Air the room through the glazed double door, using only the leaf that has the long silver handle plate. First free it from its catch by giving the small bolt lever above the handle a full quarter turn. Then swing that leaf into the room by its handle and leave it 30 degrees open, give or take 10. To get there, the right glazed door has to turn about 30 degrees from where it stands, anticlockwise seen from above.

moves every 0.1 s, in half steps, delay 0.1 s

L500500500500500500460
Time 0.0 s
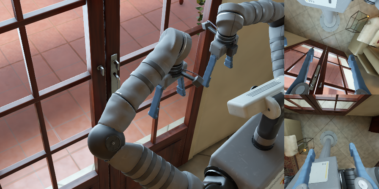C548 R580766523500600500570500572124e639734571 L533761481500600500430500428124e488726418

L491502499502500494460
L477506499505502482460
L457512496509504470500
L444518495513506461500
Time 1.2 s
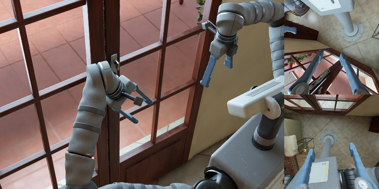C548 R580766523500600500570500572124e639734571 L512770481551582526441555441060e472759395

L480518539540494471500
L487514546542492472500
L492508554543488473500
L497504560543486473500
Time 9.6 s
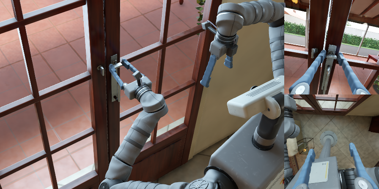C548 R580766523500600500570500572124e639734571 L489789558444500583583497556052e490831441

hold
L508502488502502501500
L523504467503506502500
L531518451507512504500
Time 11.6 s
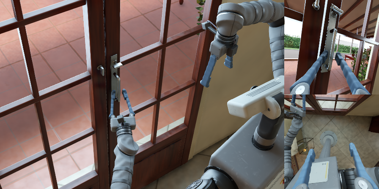C548 R580766523500600500570500572124e639734571 L491828558485474595599500516027e497849412

hold
L500500500500500500500
hold
hold
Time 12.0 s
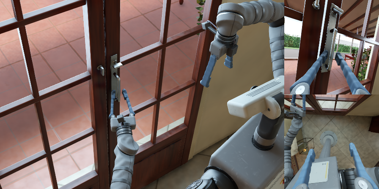C548 R580766523500600500570500572124e639734571 L491828558485474595599500516020e497849412

hold
hold
hold
L498500499500500500497
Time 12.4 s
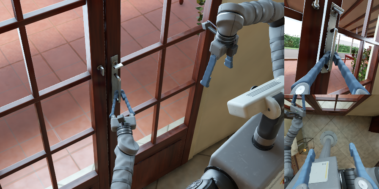C548 R580766523500600500570500572124e639734571 L491828558485474595599500516004e497849412

hold
hold
hold
hold
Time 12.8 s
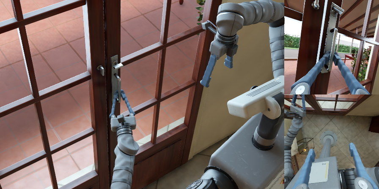C548 R580766523500600500570500572124e639734571 L491828558485474595599500516004e497849412

hold
L503500492500502500500
L510500485
L521500471500504500500
L534500458500508500500
L548500443500510500500
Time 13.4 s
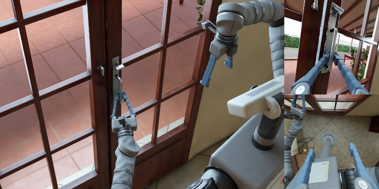C548 R580766523500600500570500572124e639734571 L493828555486474596599500515004e497849410

L559500433500512500500
L569500425500514500500
L579500420500516500500
L588500418500518500500e504490422
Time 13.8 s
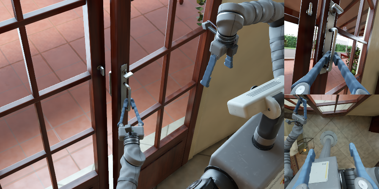C548 R580766523500600500570500572124e639734571 L503828545493474596600500508003e497849401

L594500415500518500500e506488423
L600500417500518500500e507488429
L602500418500518500500
L603500423500518500500
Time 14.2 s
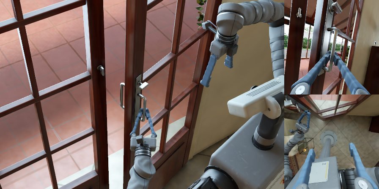C548 R580766523500600500570500572124e639734571 L520828532502474597600500498002e498848389

L600500428500518500500
L596500435501516498500
L590500441501514498500
L578500448501514498500
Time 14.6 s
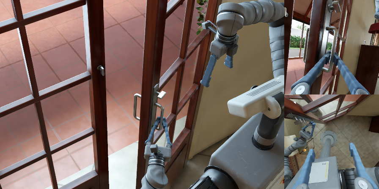C548 R580766523500600500570500572124e639734571 L537828522511474596599500488002e501848381

L567500455500512500500
L549500465
L534500469500506500500e498492485
L518500476
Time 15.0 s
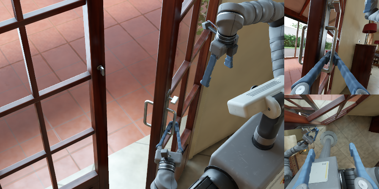C548 R580766523500600500570500572124e639734571 L548828517517475595599500483001e504849378

hold
L498500485503502499500
L498500485
hold
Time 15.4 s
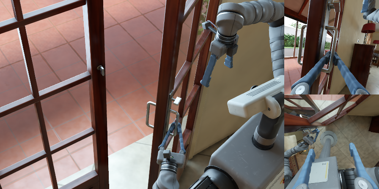C548 R580766523500600500570500572124e639734571 L550828516518475595598500482001e503849378

hold
hold
L495500485501500498517
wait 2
L499498490
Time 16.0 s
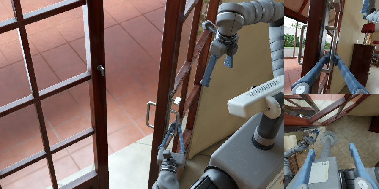C548 R580766523500600500570500572124e639734571 L549829515518475595598500482011e503848377

hold
R500500500
L499502490
L496508473
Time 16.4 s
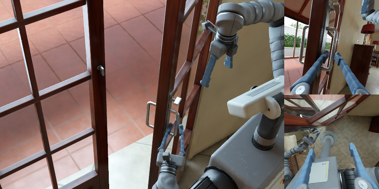C548 R580766523500600500570500572124e639734571 L549828514518474595598500482023e503848376

L490514449
L485520427
L484522414500502500540
L484524409502502501540
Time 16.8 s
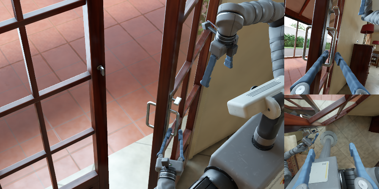C548 R580766523500600500570500572124e639734571 L547831505517475595598500482023e501840366

L487520416502502501540
L490518427502500501540
L491512447500500500540
L495508471500500500540
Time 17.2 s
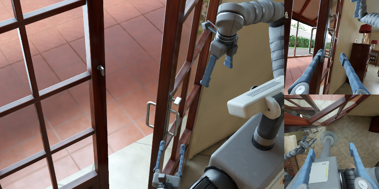C548 R580766523500600500570500572124e639734571 L545834493518474595598500481063e498830358

L498504489501500498540
L499502497501500498540
L500500500500500500540
L500500500500500500521
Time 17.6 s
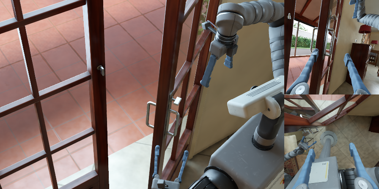C548 R580766523500600500570500572124e639734571 L545835489518474595598500481103e498827356

hold
hold
hold
hold
hold
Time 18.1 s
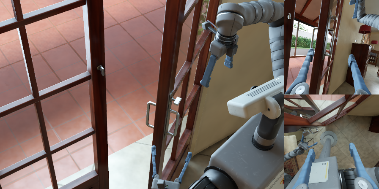C548 R580766523500600500570500572124e639734571 L545835489518474595598500481124e497827356

L499502502
hold
hold
hold
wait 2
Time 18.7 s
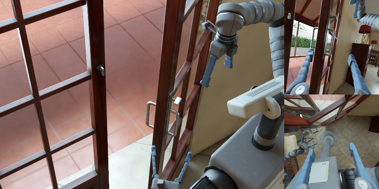C548 R580766523500600500570500572124e639734571 L544835490518474595598500481124e498827356

hold
hold
hold
hold
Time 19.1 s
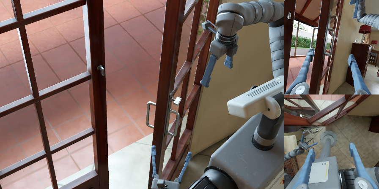C548 R580766523500600500570500572124e639734571 L544835490518474595598500481124e498827356

hold
hold
hold
hold
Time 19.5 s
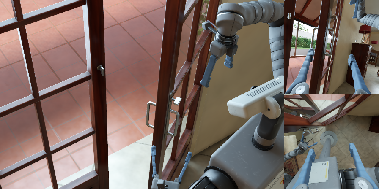C548 R580766523500600500570500572124e639734571 L544835490518474595598500481124e498827356

done
